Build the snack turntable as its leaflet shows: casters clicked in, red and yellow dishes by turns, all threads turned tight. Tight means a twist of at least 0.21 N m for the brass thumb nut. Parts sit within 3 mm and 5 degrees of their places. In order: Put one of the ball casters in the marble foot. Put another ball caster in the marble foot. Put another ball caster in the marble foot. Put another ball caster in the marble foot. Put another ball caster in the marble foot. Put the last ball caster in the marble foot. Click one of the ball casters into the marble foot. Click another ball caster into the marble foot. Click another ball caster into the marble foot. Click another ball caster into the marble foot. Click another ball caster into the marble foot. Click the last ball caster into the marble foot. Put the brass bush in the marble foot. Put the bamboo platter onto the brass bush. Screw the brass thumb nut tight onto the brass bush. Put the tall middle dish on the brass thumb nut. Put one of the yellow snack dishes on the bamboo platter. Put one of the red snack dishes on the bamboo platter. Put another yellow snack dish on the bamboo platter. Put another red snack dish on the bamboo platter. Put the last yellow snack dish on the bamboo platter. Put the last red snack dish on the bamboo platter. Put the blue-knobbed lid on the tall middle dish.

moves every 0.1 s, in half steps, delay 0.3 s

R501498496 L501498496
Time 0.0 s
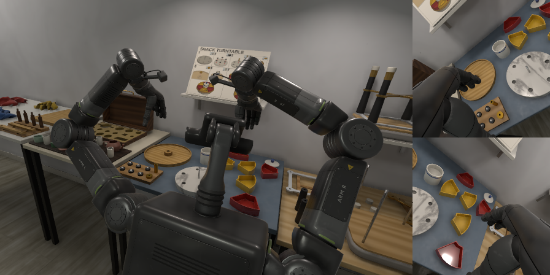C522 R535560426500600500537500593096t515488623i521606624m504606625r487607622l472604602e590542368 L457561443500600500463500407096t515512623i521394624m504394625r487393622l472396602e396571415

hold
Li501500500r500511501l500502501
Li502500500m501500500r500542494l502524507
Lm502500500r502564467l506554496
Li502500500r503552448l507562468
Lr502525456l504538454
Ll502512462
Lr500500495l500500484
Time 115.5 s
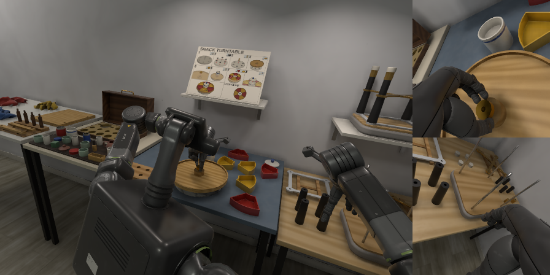C522 R604600373500600500591500541096t515488623i521606624m504606625r487607622l472604602e589583291 L503626475500600501522501403031t515477625i524430626m506431625r490460566l479461559e431572467

L498498500500506500500t501500499i500502499m500502500
L498500500500506500500t501486496i499506498m500504498r500500499l500499499
L498498500500506500500t502472492i498512497m500509496r500500497l500500498
L498498500500506500500t504462486i498517495m500514494l501500497
L498498500500508500500t504464486i498518494r500500497l501500497
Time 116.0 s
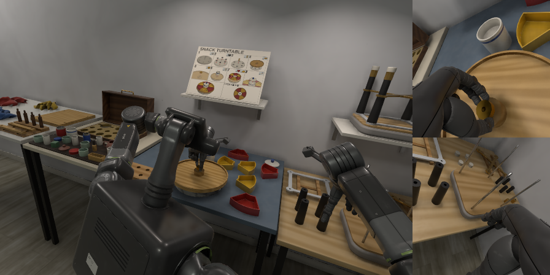C522 R604600374500600500591500541096t515488623i521606624m504606625r487607622l472604602e589583291 L503626475500600501519501402026t515476624i524435625m506434625r490460566l479461559e430572467

L498498500500524500500r500500497
L500498502500560500500t504466486m499514494r500500497l500500498
L500498502500594500500r500500497l500500498e412536505
L500498500500614498500
L500498500500618498500r500500497l500499498
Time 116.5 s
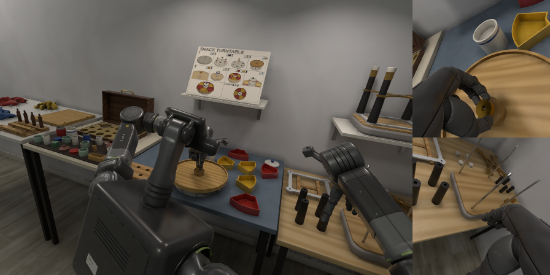C522 R604600373500600500591500541096t515488623i521606624m504606625r487607622l472604602e589583291 L503626475499600500507500400022t514472624i525436626m506435625r491460562l479461556e426574467

L500498500500616498500e413554493
L502498500500614500500
L502498499500612498500r499499499l500499498
L502498499499610498500
L502498499499608498500
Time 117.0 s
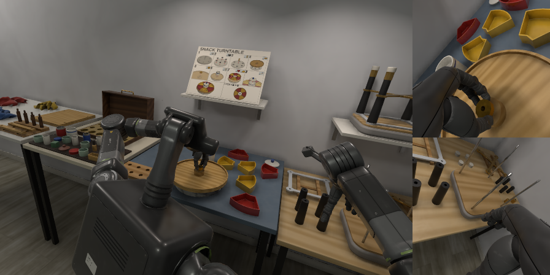C522 R603600374500600500591500541096t515488623i521606624m504606625r487607622l472604602e589583291 L503626475499600500427500432021t515472624i525436625m505435625r491460558l479460553e405585467

L502498499499608498500r500499499l500499499
L503498497500610498500
L501498496500616498500
L501498496500620500500r500498499
L501498494498620500500
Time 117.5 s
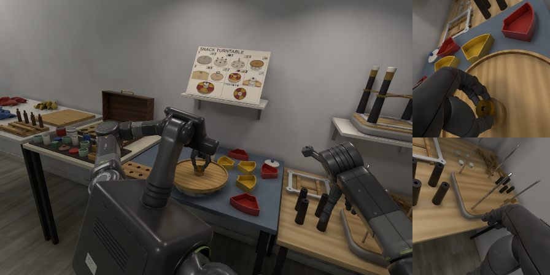C522 R603600374500600500591500541096t515488623i521606624m504606625r487607622l472604602e589583291 L503626475500600500401500513021t516473624i525437625m505436624r490459557l478459551e405592468

L501498494498620500500e611502519
L501498494498620500500e611486509
L500498494500622500500
L500498494500618502500
L500498494500586502500e581494495
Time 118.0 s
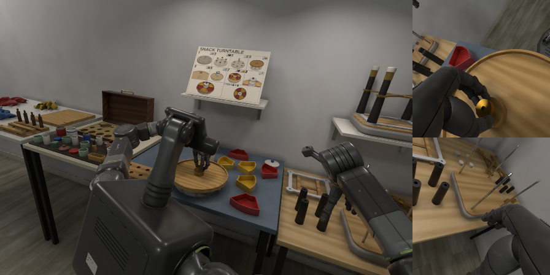C522 R603600374500600500591500541096t515488623i521606624m504606625r487607622l472604602e589583291 L503626475501600500453500588021t516472624i526437625m505436624r490457556l478458551e426593473

L500498494498544501500
hold
Lt501466486i495517493
hold
Lt500478493i497511496m501508497
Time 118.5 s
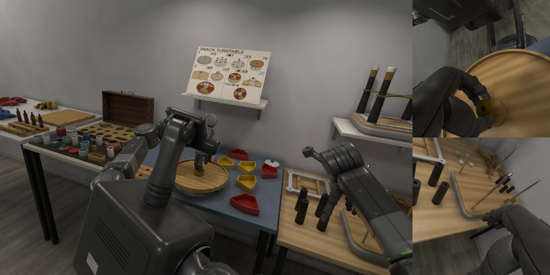C522 R604600374500600500591500541096t515488623i521606624m504606625r487607622l472604602e589583291 L503626475501600500518500598021t517473624i525437625m505436624r490457556l478458551e441591472

L501498494500498500500t500496499i501502499m500501499
L501498494500480500500t501501500i501500500m500499500
L501498494500442500500t500501500i501499500m500498500
L501498496500404500500t500501500i500498500m500498500e419502503
L499498498500384500500t500500499i501497500m500497500
L498498500498380500500t502501499i501496500m500497500
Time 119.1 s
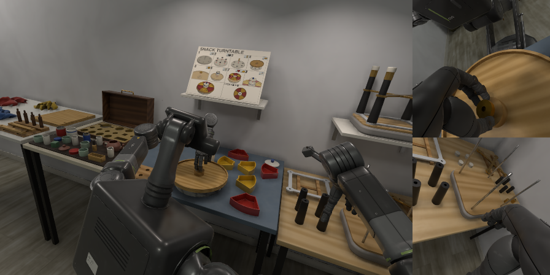C522 R604600374500600500591500541096t515488623i521606624m504606625r487607622l472604602e589583291 L503626474500600500510500599026t516476625i525435625m505435624r490457556l478458551e438592473

L498498500498380500500t502501499m500499500e394504486
L500498500499378498500
L500496500500378498500t500501500i499499500m500500501r500501501l500501501
L500496498500380498500t499499500m500499500r500502504l500501504e427490478
L500496498500388498500i498499500m501498500l500501503
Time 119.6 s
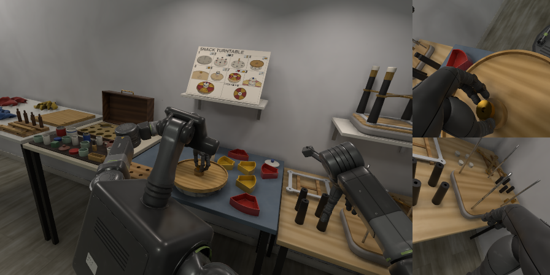C522 R603600374500600500591500541096t515488623i521606624m504606625r487607622l472604602e589583291 L503626474499600500427500568032t517479624i526431625m505432624r490457556l478458551e413592471

L500496498500392498500t498498500r500501507l501501505
L500498500500396498500i499500500r500501505l500500503
L500498502500396498500r500501504l500500503e511470497
L498498501500392500500t500499500r500500502l500500502
L498496500500384500500r500500502
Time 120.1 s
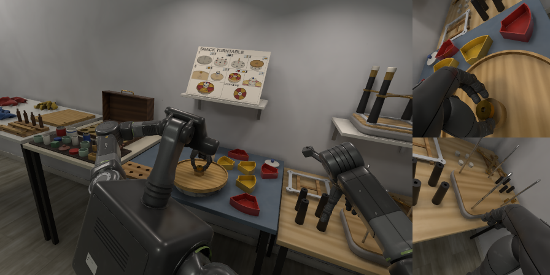C522 R604600374500600500591500541096t515488623i521606624m504606625r487607622l472604602e589583291 L503626475500600501402500482033t516478624i524430625m506430625r490459562l478460555e402589466

L498496500500380500500e581444508
L500498500500378500500l500500501
L498498501500380500500
L498498500500380500500e614456497
L496498499501410502500l501501501
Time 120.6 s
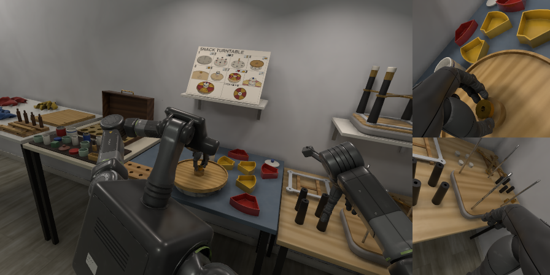C522 R604600374500600500591500541096t515488623i521606624m504606625r487607622l472604602e589583291 L503626475500600500454500411032t515477624i524430625m506430625r490460565l478460558e415578467

L499496498501452502500
L496498499t500499500
hold
hold
hold
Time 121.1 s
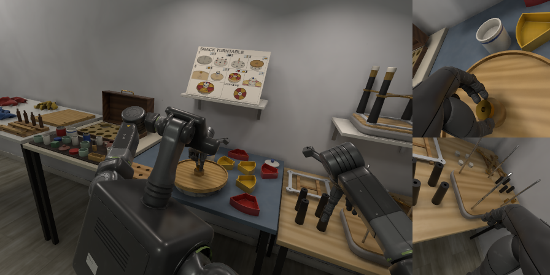C522 R604600373500600500591500541096t515488623i521606624m504606625r487607622l472604602e589583291 L503626475500600501522501402032t515477624i524430625m506430625r490460566l479461559e431572467

L498500500500502500500t500501500i500501500
L498500500500504500500i500505500m500504500
L498498500498506500500
L498498500498506500500i500505500
L499498498500506500500i500505500m500504500
L499498498500506500500i500505500
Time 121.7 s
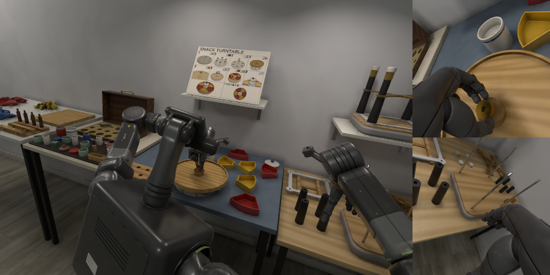C522 R604600373500600500591500541096t515488623i521606624m504606625r487607622l472604602e589583291 L503626475499600501521501402030t515478624i524433625m506432625r490460566l479461559e431572467

L499498498500508500500i499500500m500504501
L500498498500516500500t500493499i499504499m500502499
L500498498500550498500t501480495i498510496m500507496r500499498l500500498
L500498498500586498500t503469490i498516494m499513493r500500497e421528503
L500498498500610498500t503472491l501500497
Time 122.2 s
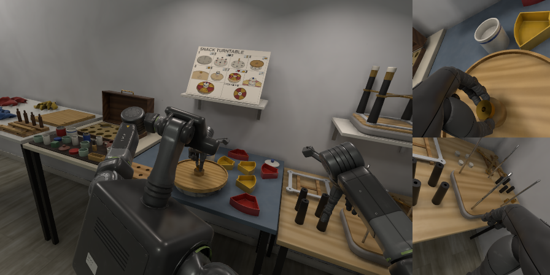C522 R604600374500600500591500541096t515488623i521606624m504606625r487607622l472604602e589583291 L503626475499600500515500401027t515478624i524436626m506436626r490460566l479461559e429573467

L500496498500616500500t502479494i498511496m500510496r500500497
L500498498500616500500t502479494i498512496r500500497l501499498
L500498498500614500500t503477493l500500498e426548492
L499498498500612498500r500500497l500500498
L500498498500610498500t503472490i497514495m499512495l500500498
